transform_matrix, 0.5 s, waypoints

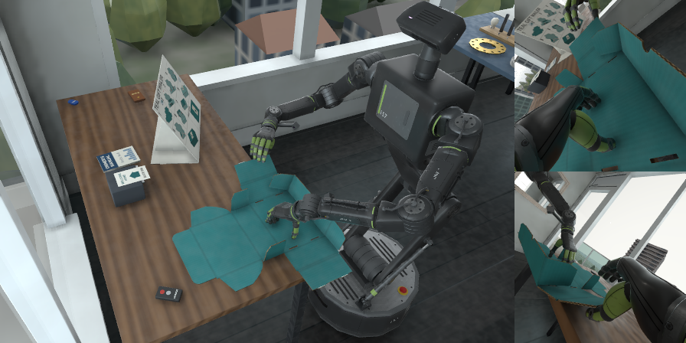R 452 -241 87, 47 55 -69, 45 52 73, 70, tips 14 4 125, 21 89 126, 4 89 126, -13 89 122, -28 91 108. L 508 34 16, 7 0 -100, -16 99 -1, 77, tips 16 0 124, 20 -94 125, 4 -91 125, -12 -92 121, -28 -94 108. Base. Camera 1064 841 1134, -36 -66 -66, -89 45 3
right matrix: -0.759 0.447 0.474 0.452 0.651 0.522 0.550 -0.241 -0.001 0.726 -0.687 0.087; gripper: 0.070; thumb: 0.014 0.004 0.125; index: 0.021 0.089 0.126; middle: 0.004 0.089 0.126; ring: -0.013 0.089 0.122; little: -0.028 0.091 0.108
left matrix: -0.984 -0.164 0.066 0.508 -0.164 0.986 0.005 0.034 -0.066 -0.006 -0.998 0.016; gripper: 0.077; thumb: 0.016 0.000 0.124; index: 0.020 -0.094 0.125; middle: 0.004 -0.091 0.125; ring: -0.012 -0.092 0.121; little: -0.028 -0.094 0.108
base: 0.000 0.000 0.000

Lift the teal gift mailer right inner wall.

right matrix: -0.853 0.356 0.381 0.456 0.521 0.593 0.614 -0.173 -0.007 0.723 -0.691 0.157; gripper: 0.069; thumb: 0.014 0.005 0.125; ring: -0.012 0.089 0.122
left matrix: -0.986 -0.156 0.058 0.504 -0.155 0.988 0.026 0.037 -0.061 0.017 -0.998 0.003; gripper: 0.073; thumb: 0.015 -0.003 0.124; index: 0.021 -0.091 0.126; ring: -0.012 -0.091 0.121; little: -0.028 -0.094 0.107
